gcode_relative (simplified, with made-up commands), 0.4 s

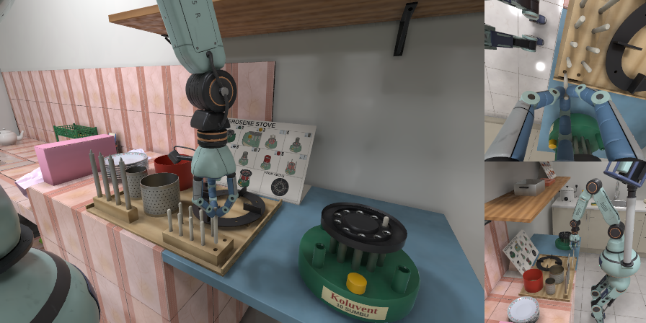R 312 -102 145, 1 0 -100, 96 -29 1, 4, tips 0 -9 146, 9 5 145, -9 5 146. Base. Camera -50 -365 406, 83 45 -32, 48 -88 1

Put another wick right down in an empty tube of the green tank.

G91 G1 X26.0 Y-56.9 Z48.7 A0.0 B0.0 C0.0 S0.0
